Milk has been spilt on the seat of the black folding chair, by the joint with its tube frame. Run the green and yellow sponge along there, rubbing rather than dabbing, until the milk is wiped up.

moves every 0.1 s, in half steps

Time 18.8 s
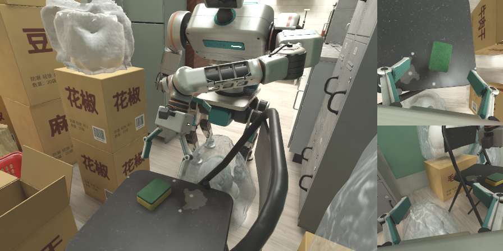C527 R514590464551523417416492446144e462597598 L485602380476591465418500557136e582527420

L519428526
L514442521
L509466512
L504484507
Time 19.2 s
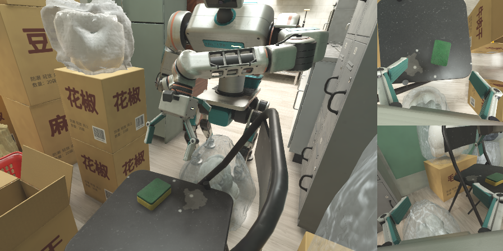C527 R514590464551523417416492446144e462597598 L488591384477591466417501556143e586520418

L501496502
hold
hold
hold
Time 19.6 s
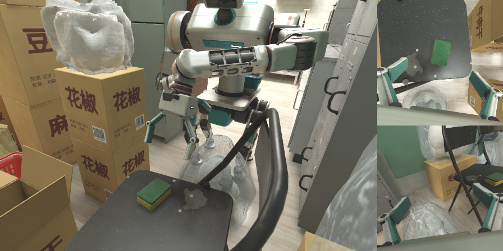C527 R514590464551523417416492446144e463597598 L488590385478591466418501557143e586520418

hold
hold
hold
hold
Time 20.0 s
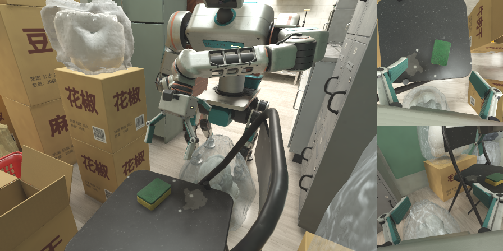C527 R514590464551523417416492446144e463597598 L488590385478591466418501557143e586520418

hold
hold
hold
hold
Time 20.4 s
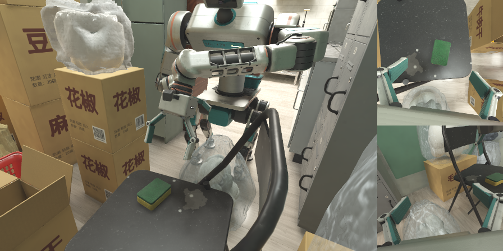C527 R514590464551523417416492446144e463597598 L488590385478591466418501557143e586520418

hold
hold
hold
hold
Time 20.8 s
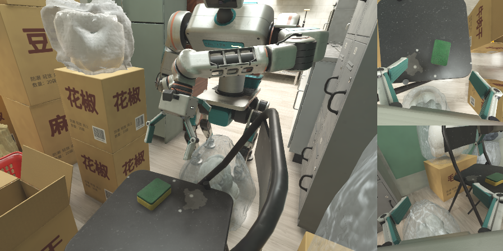C527 R514590464551523417416492446144e463597598 L488590385478591466418501557143e586520418

done
